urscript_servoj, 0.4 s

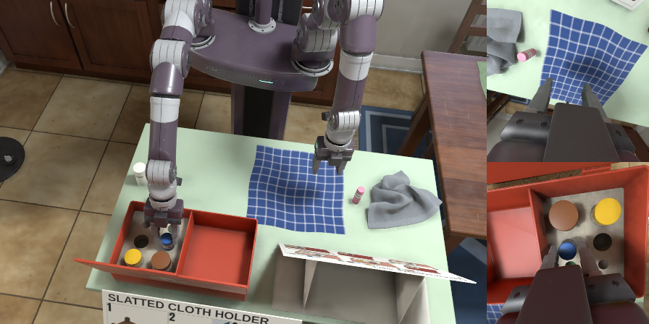R joints -11 66 12 56 1 26 -1, 652 -72 78, 33 7 -94, 20 -98 -1, 41. L joints 23 31 8 127 1 15 -9, 346 309 150, -1 -1 -100, 27 -96 1, 59. Torso joints 767. Base. Camera 1094 244 1155, -57 -14 -81, -28 96 3
servoj([-0.1917, 1.1469, 0.2181, 0.9784, 0.0198, 0.4484, -0.0212]) # right
rq_move(144) # right
servoj([0.4023, 0.5449, 0.1338, 2.2130, 0.0237, 0.2578, -0.1522]) # left
rq_move(95) # left
set_torso([0.767])
set_base([0.000, 0.000, 0.0000])

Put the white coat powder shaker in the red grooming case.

servoj([-0.1405, 0.8166, 0.3416, 1.3013, 0.0272, 0.3403, -0.0124]) # right
rq_move(122) # right
set_base([0.000, 0.000, 0.0006])
